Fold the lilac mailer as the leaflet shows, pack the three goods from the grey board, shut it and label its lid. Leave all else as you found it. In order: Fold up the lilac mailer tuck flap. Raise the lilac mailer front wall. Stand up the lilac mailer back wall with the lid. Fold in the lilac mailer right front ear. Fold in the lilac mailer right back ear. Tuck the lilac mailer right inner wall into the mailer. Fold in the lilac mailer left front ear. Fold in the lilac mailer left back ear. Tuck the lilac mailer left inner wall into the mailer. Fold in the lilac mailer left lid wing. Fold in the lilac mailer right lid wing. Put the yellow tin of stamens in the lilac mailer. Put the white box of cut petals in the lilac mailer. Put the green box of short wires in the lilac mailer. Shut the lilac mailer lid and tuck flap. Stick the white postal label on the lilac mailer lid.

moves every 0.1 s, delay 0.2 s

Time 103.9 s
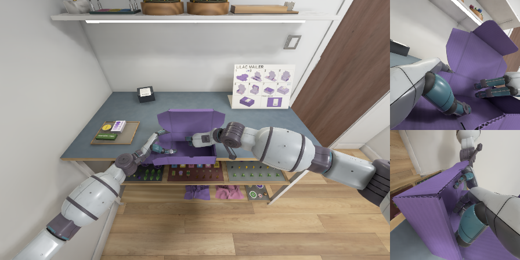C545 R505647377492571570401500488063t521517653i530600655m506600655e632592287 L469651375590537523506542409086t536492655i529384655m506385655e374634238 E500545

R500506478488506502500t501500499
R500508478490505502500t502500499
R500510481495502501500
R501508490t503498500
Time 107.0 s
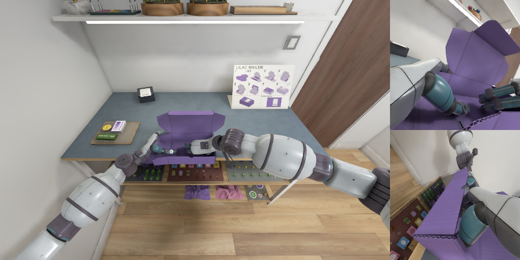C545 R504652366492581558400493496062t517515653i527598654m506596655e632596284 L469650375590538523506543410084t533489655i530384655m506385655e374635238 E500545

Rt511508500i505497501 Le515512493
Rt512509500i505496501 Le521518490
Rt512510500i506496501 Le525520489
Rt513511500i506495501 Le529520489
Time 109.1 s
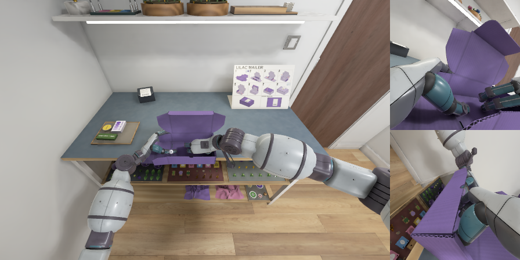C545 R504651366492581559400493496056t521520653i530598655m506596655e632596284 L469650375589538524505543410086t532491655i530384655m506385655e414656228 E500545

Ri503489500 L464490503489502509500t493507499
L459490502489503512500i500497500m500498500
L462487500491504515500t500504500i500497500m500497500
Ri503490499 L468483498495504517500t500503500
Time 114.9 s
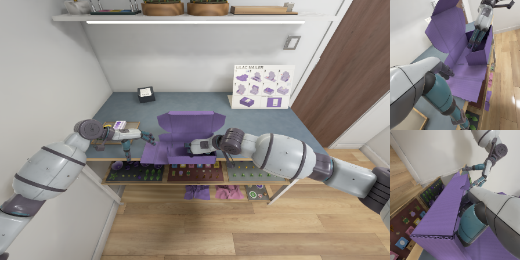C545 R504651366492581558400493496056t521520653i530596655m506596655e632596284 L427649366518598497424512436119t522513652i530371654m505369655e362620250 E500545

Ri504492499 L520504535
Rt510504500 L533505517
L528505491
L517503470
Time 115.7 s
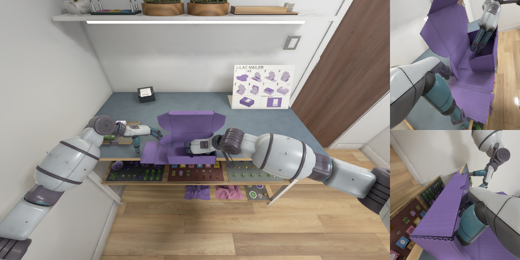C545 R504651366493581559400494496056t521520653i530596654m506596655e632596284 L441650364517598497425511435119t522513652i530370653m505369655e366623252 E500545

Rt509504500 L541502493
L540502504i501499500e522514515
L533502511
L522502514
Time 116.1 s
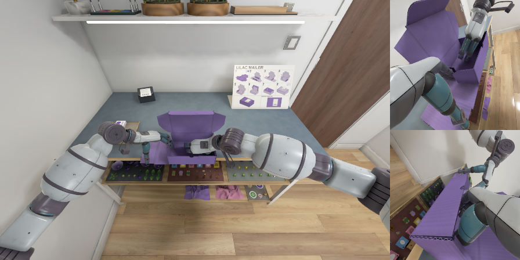C545 R503651366492581559400493496056t521520653i530596655m506596655e632596284 L457650359517598497424511435119t522513652i530371654m505370655e372628253 E500545

Rt509503500 L511502510
L502502504
L490502497m501499499
L480502493
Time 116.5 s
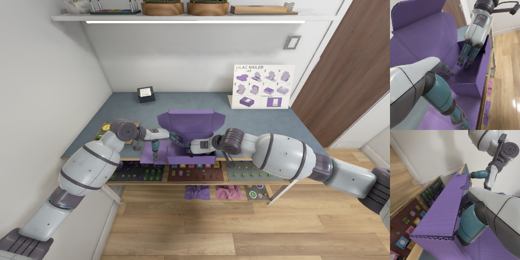C545 R503651366492581558400493496056t521520653i530596655m506596655e632596284 L463650361517598497424511436119t522513652i530371654m506370655e376629257 E500545

Rt508503500 L466502491
L457501491499499500500t500499500i500501500m500501500
L461499490499494498500
Rt508503500 L471497488498489496500i500501500m499503500
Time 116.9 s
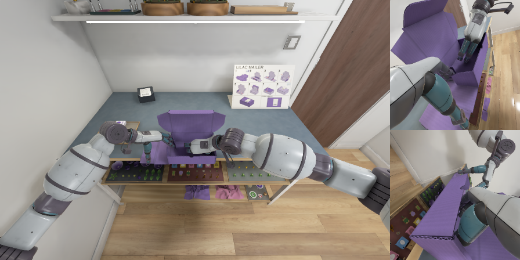C545 R503651366492581558400493496056t521520653i530596655m506596655e632596284 L449649357517598497425511435119t522513652i530372654m506369654e367625249 E500545

Ri502492500 L482497489497486495500t500499500
L489497491497484495500t500497501i500497499e497504472
L493498492497483495500i500497499m500503500
Ri503492500 L493498492498483495500t500496501i500496499
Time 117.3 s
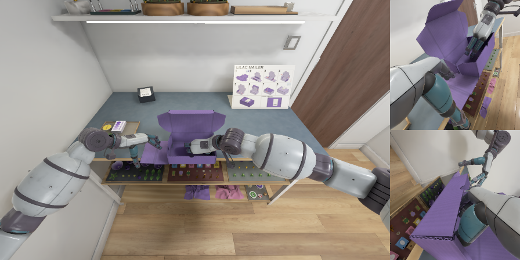C545 R503651366492581558400493496056t521520653i530596655m506596655e632596284 L440647352525597498440514421116t522511652i530378656m506372654e362624235 E500545

L493498492498483495500i500498499m500501501
L493498491498483494500t500493502m500502501
L492498491498483494500t500499500i500497499m500502500
L493498491497484495500t500497500i500500499m500504500
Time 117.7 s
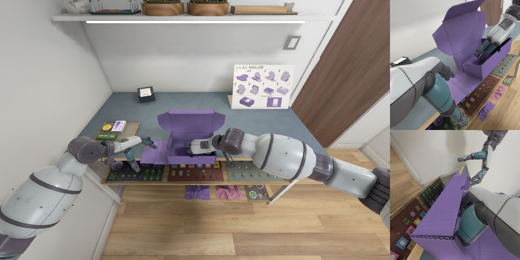C545 R503651366492581558400493496056t521520653i529596655m506596655e632596284 L438645348532595502461515409112t522508653i530376655m506374654e362626226 E500545

L494498492497484495500i500504500m500504500
Ri504493500 L493499492498483495500t500495501i500506501m500502500
L492501489498484494500t499501500i500501500
L492505486499485492500t499498500i500502500m500503500
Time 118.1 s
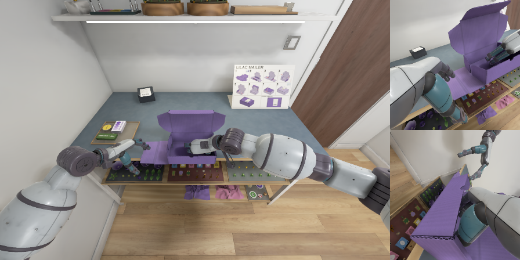C545 R503651366492581558400493496056t521520653i529596655m506596655e632596284 L435643343539592508486515402105t522504654i530378655m506378655e366631215 E500545

L493513481501488489500i500503499m500505500
Rt509502501 L493522477503492487500i500504500m500505500e528508443
L493527475505494485500t500498499i500504500m500505500e526502440
L494531475506495484500i500504500m500504500e521496443
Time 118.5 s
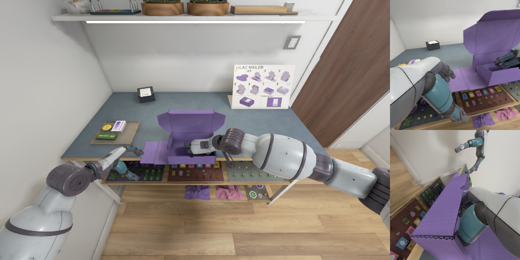C545 R503651366492581558400493496056t521520653i530596655m506596655e632596284 L431647334551584519510516402098t521501654i530382655m506383655e378637192 E500545

Ri504493499 L496538481506496484500t500498500i500504500e518494454
L499541490506495484500t500497500i500502500e515496469
L502538498505495487500t500488501i500507501m500504500e510498483
L503531501503497491500t500498500i500501500m500501500e506501493
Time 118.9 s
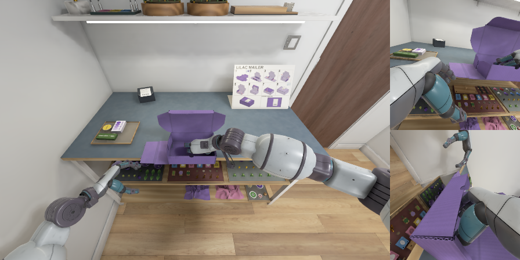C545 R503651366492581559400493496055t521520653i530596654m506596655e632596284 L430660326568567530521521405092t521499653i530387655m506387655e386635172 E500545

L502517503501498495500i500499500m500499500e503501499
Lm500498500e502501500
Ri503493500
Rt508501500
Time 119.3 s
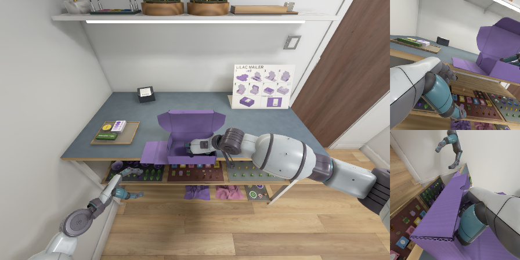C545 R503651366493581558400494497056t521520653i530596654m506596655e632597284 L431667325572560535527522406088t521496654i530387655m506387655e388635170 E500545

L500502504
L500502512
L500500521
L502493528500500501500
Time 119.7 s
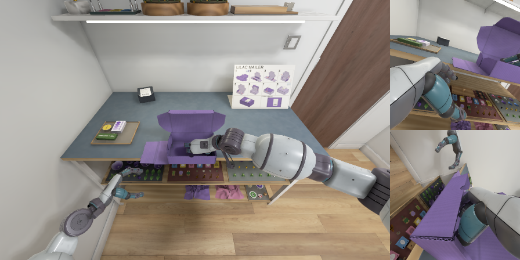C545 R503651366493581558400493496056t521520653i530596654m506596655e632597284 L431667326572560534527522406089t521497653i530387655m506387655e388635170 E500545

L504484528500499502500
L506472519501498503500
Ri503493501 L509463508502498504500e519511504
L517460504503497508500e529515503
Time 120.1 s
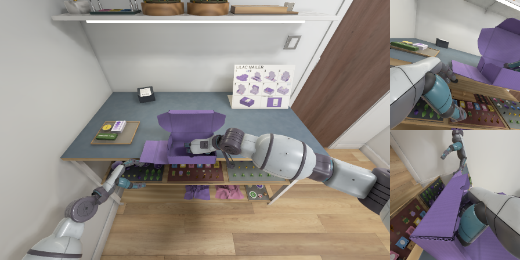C545 R503651366492581558400493496056t521520653i530596654m506596655e632596284 L433660336570561536527523407089t521497653i530387655m506387655e390641180 E500545

L523462504503496512500e539520506
Ri503494500 L526468504503494514500e551523508
Rt508502500i503495500 L527474505503492515500i500500499e558523509
L526482505502489514500e554517507
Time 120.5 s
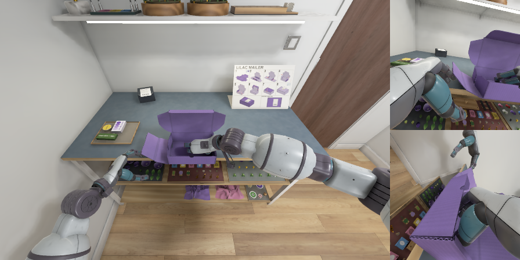C545 R503651366492581558400493496056t521520653i530595655m506596655e632596284 L440644338558569543529532410089t521497653i529387655m506387655e407649182 E500545

L525488504502487513500i501499499e546512504
L524491504502486513500e543509503
L524492504501486513500i501499500e543508504
L524492504501487513500e541506506
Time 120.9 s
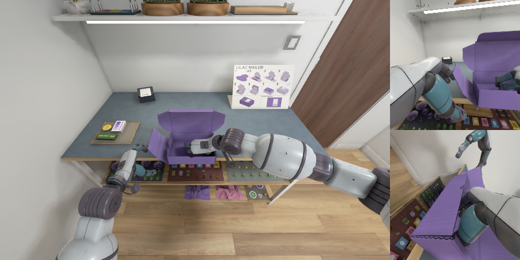C545 R503651366492581558400493496056t520520653i529596655m506596655e632596284 L449637338537576553537541416090t521497653i530387654m506387655e424654184 E500545

L525493505502487513500e538505507
Ri504495500 L525495510504489514500i500500501e531504510
L526497515505493515500e520503513
Ri504495499 L526500520506498515500i500501501e492504519
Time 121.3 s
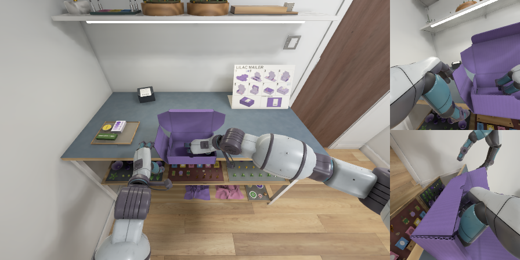C545 R503651366492581558400493496056t520520653i529596655m506596655e632596284 L458633340508578562544553428090t521497653i530386654m506387655e445657187 E500545

Ri504495499 L523502522506504515500t500499500i500502500m500501500e463504526
Rt508501501 L517503519504511512500t500498500e437501529
L512503515501516507500t500491500i500505500m500503500e424495531
Ri504494500 L509504511498518505500t501481500i500511500m500507499e425490529
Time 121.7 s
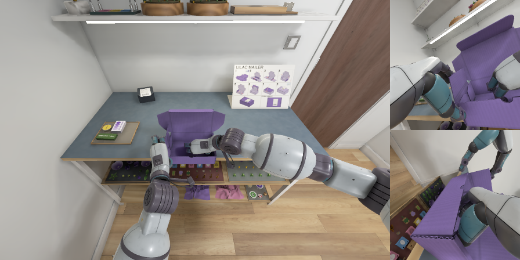C545 R503651366492581558400493496056t521520653i530597654m506596655e632596284 L467632348495572569529567432088t521496653i530388655m506387655e433658197 E500545

L509504509496519504500t501479499i500513500m500508499
L508505507494519503500t501488500i500508500m500505500
L508505507492518503500t502490499i500507500m500504500
Rt508500501i504494501 L507505508490517503500t503495500i501503500m500502500
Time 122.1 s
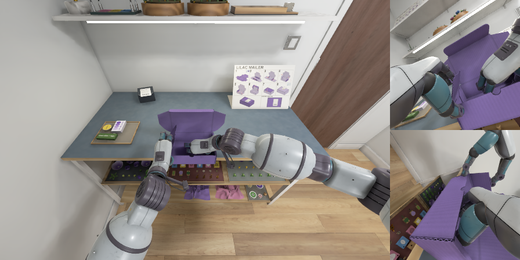C545 R504651366493581559400494497056t521520653i530596654m506596655e632597284 L471633350507575566505565425070t519486653i529396655m506395654e405653210 E500545

L507506508488516503500t503500500i501499500m500499500
L507507508487514504500t503504500i501496500m500497501
Rt508501500 L507507508486513505500t502502500i501497500m500499501e465474545
L506507507485512505500t501502500i501498500e472475545
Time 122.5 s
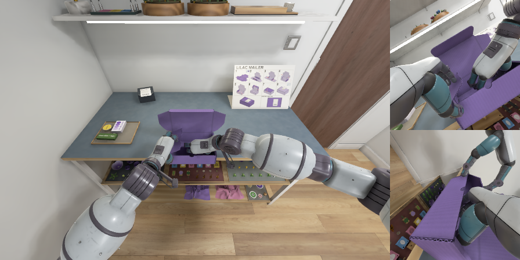C545 R504651366493581559400493496056t521520654i530595655m506596655e632597284 L474634351514584553486555417070t520487653i529397655m506396654e389646222 E500545

Ri504495500 L504507506485510506500t501500500i501500500e481478542
L504508504485509507500e488482540
L504507504486508507500t500499500i500502500e493483539
Ri504496500 L504507505486508509500e497485537
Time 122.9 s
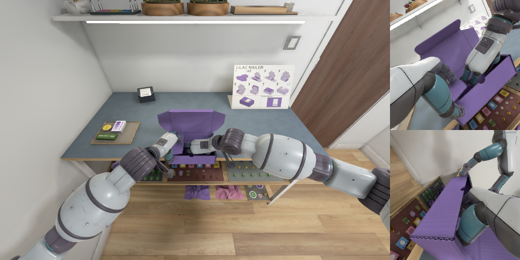C545 R503651366492581558400493496056t521520653i530596655m506596655e632596284 L476637352512593534469536412074t522489653i530394655m506395655e378636241 E500545

L503507505487508510500e503487537
L502508505488506511500e507490535
Rt508500500 L502510504489504512500
L502508504491503511500m500501500
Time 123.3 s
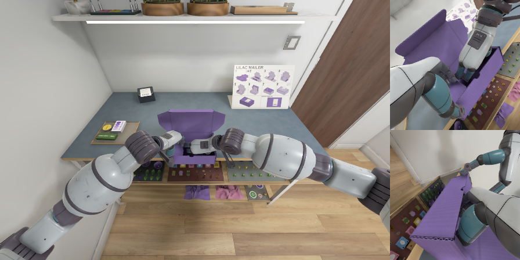C545 R503651366492581558400493496055t521520653i530596654m506596655e632596284 L476639352501599516456514411073t522489653i530396655m506395655e377630256 E500545

L501508504492502508500i501498500
Rm499504500 L501508503
Rt508498501i504494501m499505500 Li502497500m501502500
Ri504493501m499506500
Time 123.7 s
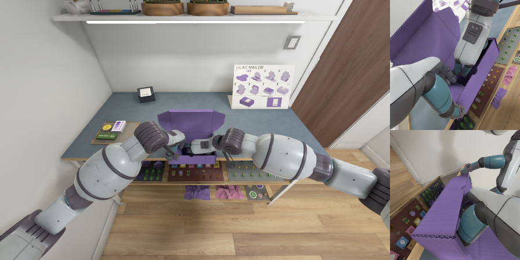C545 R504651366492581558400493496053t521521653i530598654m506593655e632596284 L476641352488599506452499412072t522489653i529398655m506395654e380627268 E500545

Rm499507500
L501506502498501501500t500501500i503495500m500501500
Rt508497501m499508500 L496507502498502502500
L492508503498503503500i503494500m499500500
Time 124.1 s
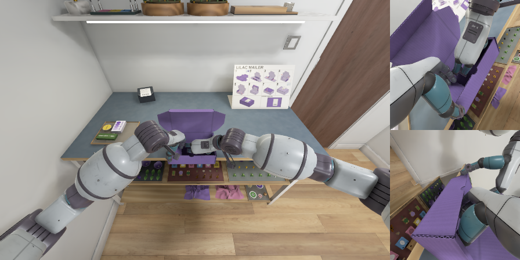C545 R504651366491581558400492496053t521521653i530597655m506593654e633596284 L476641352488599506452499412072t522489653i529398655m506395654e380627268 E500545

Ri504493500m499507500 L490508502500508505500t500503500i503492500m499498500
Rt508496501 L491507501501513507500t500502500i502494500m499500500
Ri504493500 L492506503502515508500t500503500i502494500m498498500
Ri504493500 L494505505504515508500
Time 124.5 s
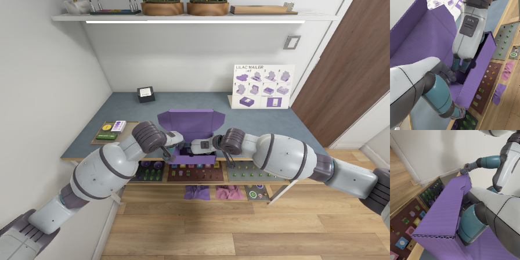C545 R504651366492581559400492496056t521521653i530597655m506599655e632596284 L472642352482598509442497418079t521491653i530391655m507392654e376624267 E500545

Ri504493499m500502500 L495505508505515508500
Rm500501500 L495505510506515508500t500499500i500499499m499502500
L496506512506516506500i499499500m500500501
Rt509496501m500500499 L497506513505517503500t500493500i499503500m500502500
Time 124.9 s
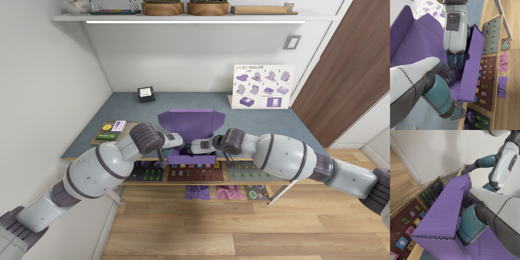C545 R504651366492581558400493496057t520520653i530596655m505599655e632596284 L469643354474594522426495433081t521492653i531389655m506391654e370619268 E500545

L497506513504517501500
Rm500501500 L498506513504517500500
Ri504494500m500501501 L499506514504518500500
Rm500501501 L499506514503518500500t500496500i500502500m500504500
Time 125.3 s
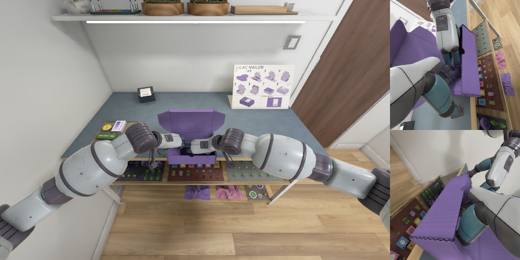C545 R503651366493581558400493497056t521520653i530596654m505597654e632597284 L468644358479591535411497454072t522486653i530394655m506392654e365613267 E500545

Rm500501500 L499505514503518500500t500496500i500502500m500504500
Rt508497500 L499505514504518500500t500496500i500503500m500504500
Rm501500500 L498506515504517500500t500496500i500503500m500504500
L498506515504517499500t500496500
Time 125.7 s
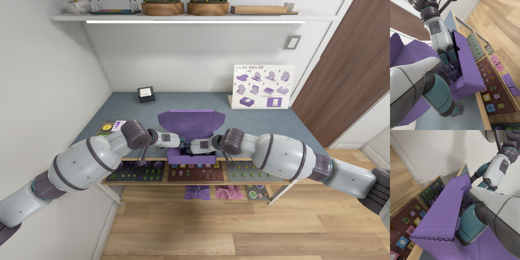C545 R503651366493581558400493497056t521520653i530596654m505597654e632597284 L468645363490589545402499480066t522482653i530395655m506396654e360607268 E500545

L499506514504513499500i500504500m500503500
Rm500499500 L499505514505508499500t500497500i500504500m500503500
Ri504495501 L499506513505504499500t500497500i500505500m500503500
Rt508498501 L499506512505502499500t500497500m500503500
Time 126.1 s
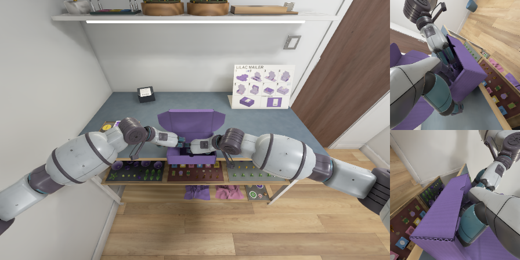C545 R503651366492581558400493496057t521519653i530595654m506597655e632597284 L468646368500586551400501498060t522479653i530397655m506400654e358604269 E500545

L500506511505501499500t500497500i500505500m500503500
Ri504496500 L500506510505501499500t500497500i500505500m500503500
L499507509504500499500t500497500
Rt508498501 L499507507504500500500t500497500i500505500m500503500
